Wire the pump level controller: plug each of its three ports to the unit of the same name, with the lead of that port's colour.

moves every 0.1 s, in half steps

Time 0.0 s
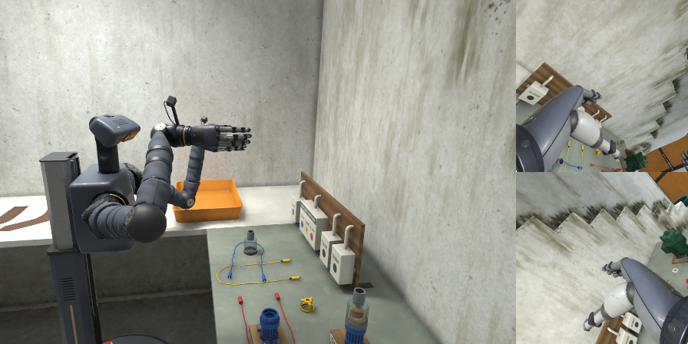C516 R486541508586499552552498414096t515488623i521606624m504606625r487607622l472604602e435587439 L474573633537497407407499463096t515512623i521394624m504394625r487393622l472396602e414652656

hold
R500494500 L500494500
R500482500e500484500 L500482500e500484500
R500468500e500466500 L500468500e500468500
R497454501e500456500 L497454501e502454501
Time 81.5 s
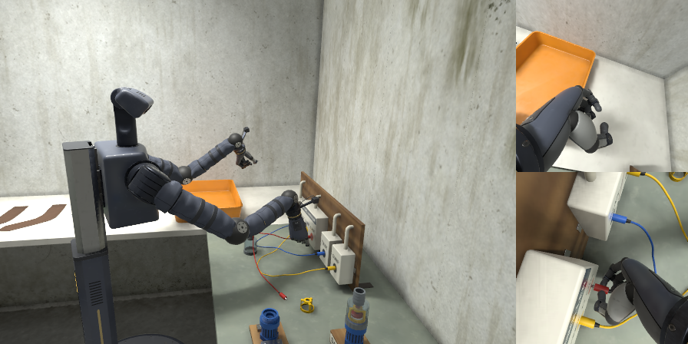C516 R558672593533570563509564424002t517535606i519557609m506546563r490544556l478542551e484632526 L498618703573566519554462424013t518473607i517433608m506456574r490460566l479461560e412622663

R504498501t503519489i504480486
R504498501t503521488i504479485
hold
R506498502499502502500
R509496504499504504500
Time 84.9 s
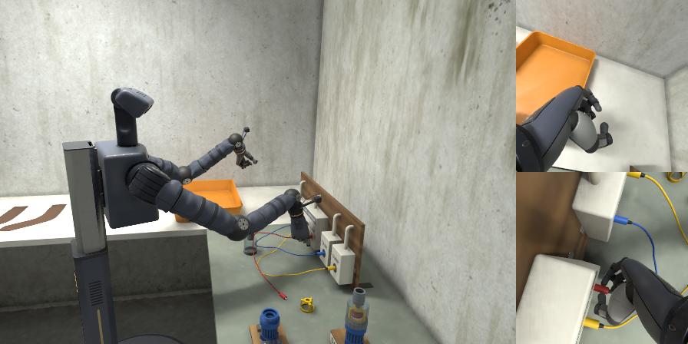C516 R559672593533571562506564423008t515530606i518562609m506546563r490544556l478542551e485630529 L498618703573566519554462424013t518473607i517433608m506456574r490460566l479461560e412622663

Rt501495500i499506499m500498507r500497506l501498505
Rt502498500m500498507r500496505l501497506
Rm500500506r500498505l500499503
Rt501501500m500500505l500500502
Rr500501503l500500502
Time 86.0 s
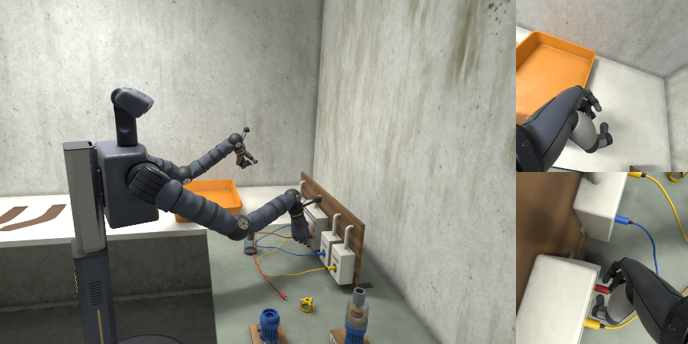C516 R560672594533571562506564423013t517527606i517567608m506543574r490540566l479540559e485630529 L498618703573566519554462424013t518473607i517433608m506456574r490460566l479461560e412622663

R478472486
R471448478
R472426474
R477402473
R484386470499496497500e522472474
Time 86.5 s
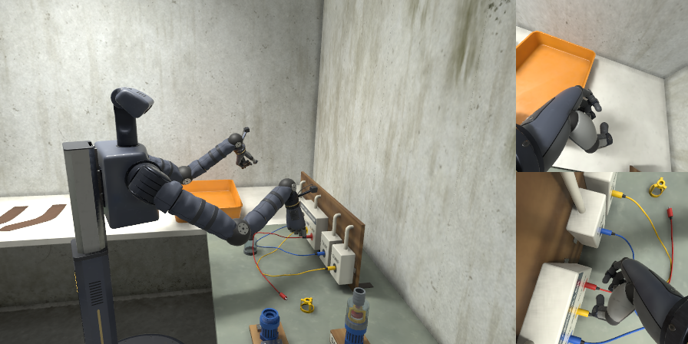C516 R553656588533571562506564423013t517527606i517567608m506543574r490540566l479539560e486631522 L498618703573566519554462424013t518473607i517433608m507456574r490460566l479461560e412622663

R488382456499488490500e523470455
R490388436498480482500
R491402415495470471500
R493416402494464465500
R493422395494460462500
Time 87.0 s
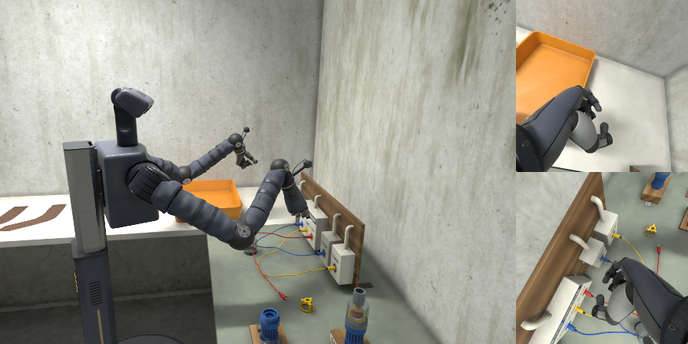C516 R550628570533567567534557426013t517527606i517567608m506543574r490540566l479539560e489626502 L498618703573566519554462424013t518473607i517433608m506456574r490460566l479461560e412622663

R493424397495460463500
R495432410496464466500e472474379
R495442425495470471500
R496456445497478479500
R497472465499486487500
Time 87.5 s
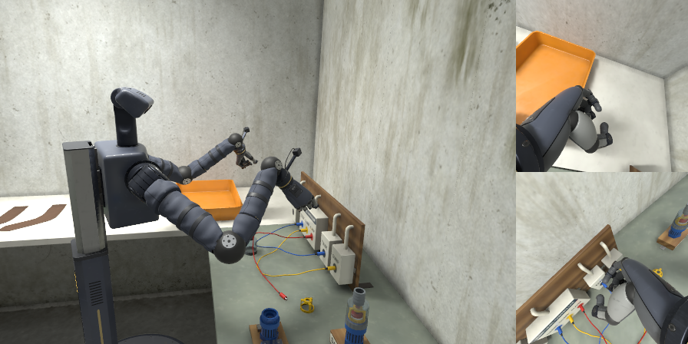C516 R549612548530560574569539439013t517527606i517567608m506543574r490540566l479539560e482620473 L498618703573566519554462424013t518473607i517433608m506456574r490460566l479461560e412622663

R501488484500494493500
R501496496
R500500500500500500500
R500500500
hold
B500500494
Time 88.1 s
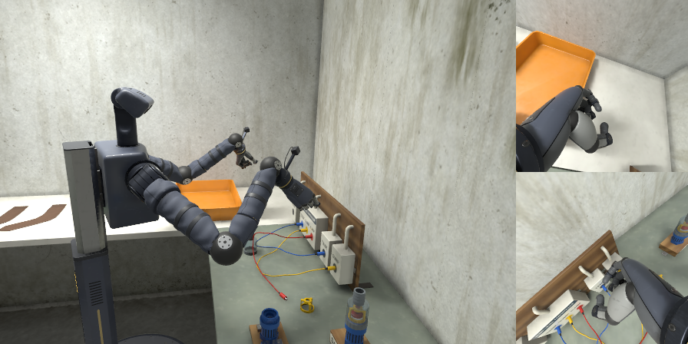C516 R549610546530560574572537441013t517527606i517567608m506543574r490540566l479539560e480619470 L498618703573566519554462424013t518473607i517433608m507456574r490460566l479461560e412622663

B499500484
B499500471
L502498497 B498500460
R499500494 L503498495 B497500449
B497500440
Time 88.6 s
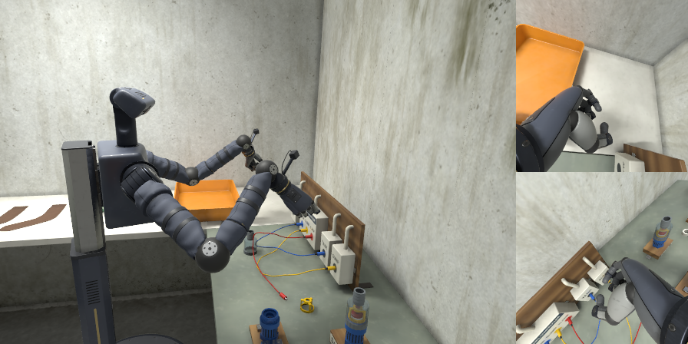C516 R546610526538560570565537433013t517527606i517567608m506543574r490540566l479539560e470619458 L515618688575566511545462419013t518473607i517433608m506456574r490460566l479461560e423622657

R498498496 L499498497 B497500433
B496500428
L501500498 B495500424
B495500421
B496500420
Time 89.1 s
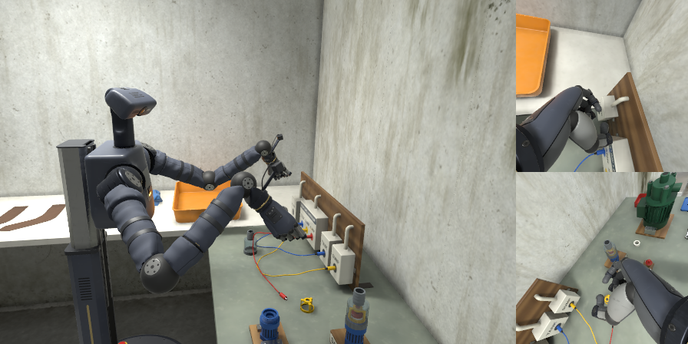C516 R531610479556560558544537419013t517527606i517567608m506543574r490540566l479539560e439619435 L544618644575566490522462410013t518473607i517433608m506456574r490460566l479461560e448622639

R498500499 B496500421
B496500424
B496500429
R499498502 B496500436
B496500444
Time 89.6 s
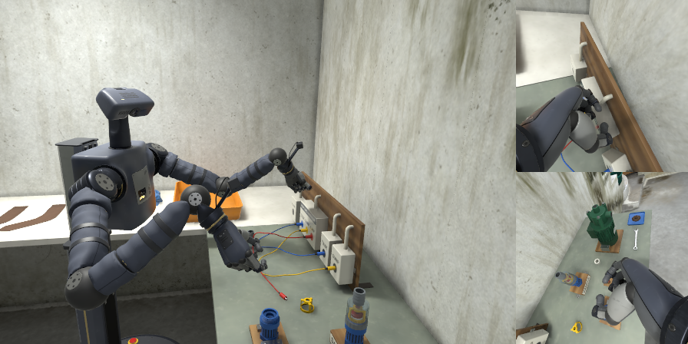C516 R504610439569560541521537410013t517527606i517567608m506543574r490540566l479539560e403619420 L561618593570566471496463407013t518473607i517433608m506456574r490460566l479461560e467622614

L498500503 B497500454
R502500504 L499500504 B498500464
B499500476
L501502506 B499500488
R502498504
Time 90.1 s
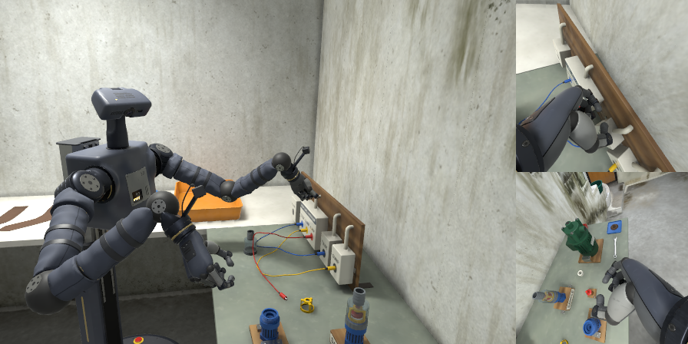C516 R488610424574560532510537408013t517527606i517567608m506543574r490540566l479539560e387619418 L563618571566566463485463408013t518473607i517433608m506456574r490460566l479461560e473622603

R502498504 L499500504
hold
hold
hold
hold
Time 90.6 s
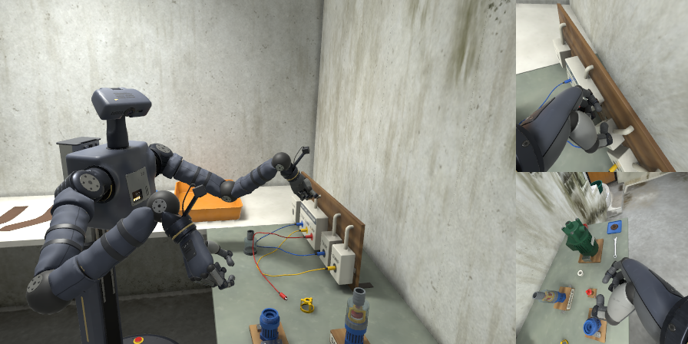C516 R489610424573560532510537408013t517527606i517567608m506543574r490540566l479539560e387619418 L563618572566566463485462408013t518473607i517433608m506456574r490460566l479461560e473622603

hold
L493508493501504498500
L486520481504508498500
L475536465507514497500
L465550451508520496500
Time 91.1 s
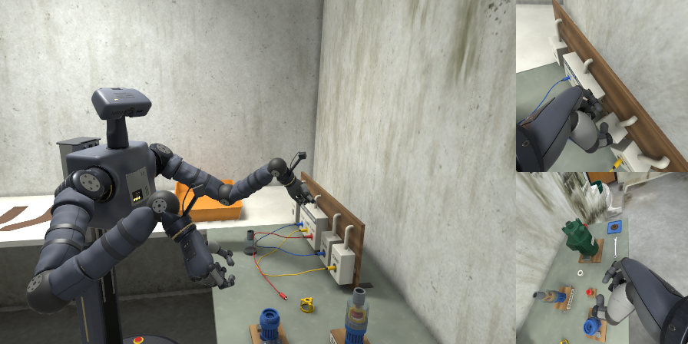C516 R489610424573560532510537408013t517527606i517567608m506543574r490540566l479539560e387619418 L559624566564566460478466409013t518473607i517433608m506456574r490460566l479461560e470626603

L455566437510526492500
L448574430511532491500
L444578425513534492500e461552512
L445578423513532492500e463544512
L445580423513532492500e465540506
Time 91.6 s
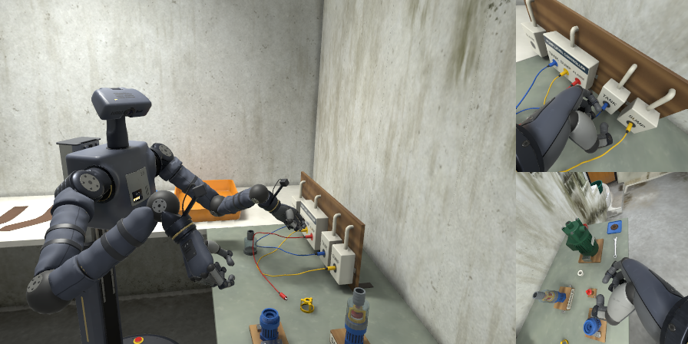C516 R489610424573560532510537408013t517527606i517567608m506543574r490540566l479539560e387619418 L545644547556566450450479416013t518473607i517433608m506456574r490460566l479461560e461640606

L444580422512534493500e465538503
L444578422512534493500e467534500
L445580423513532492500e469530496
L445580423513532492500e471526493
L449576425513532492500e475522491
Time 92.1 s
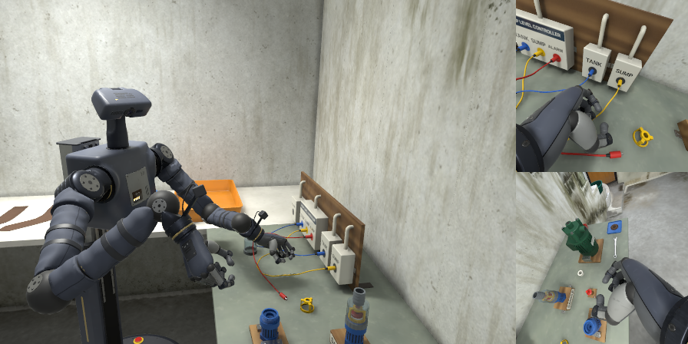C516 R489610424573560532510537408013t517527606i517567608m506543574r490540566l479539560e387619418 L530665526545569443426493433013t518473607i517433608m506456574r490460566l479461560e452649605

L453566433510530492500e479518488
L460558445509524494500e483514489
L472542460505518496500
L482526473504512498500
L491512489
